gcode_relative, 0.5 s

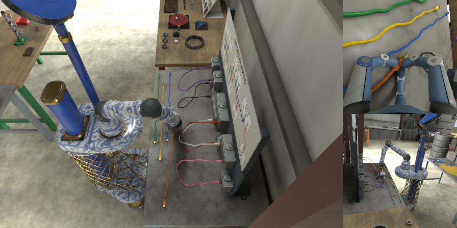R 413 186 12, -12 70 -70, 81 48 34, 10, tips 0 -14 131, 11 6 128, -10 9 132. Base. Camera 475 -745 1305, -4 59 -81, 100 3 -3

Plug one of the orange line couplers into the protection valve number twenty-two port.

G91 G1 X0.8 Y0.1 Z17.0 A6.0 B0.7 C-0.2 S0.0
M100 (thumb) 0.0 0.9 -0.2
M100 (index) -1.4 -1.2 0.3
M100 (middle) -0.3 -0.8 0.9
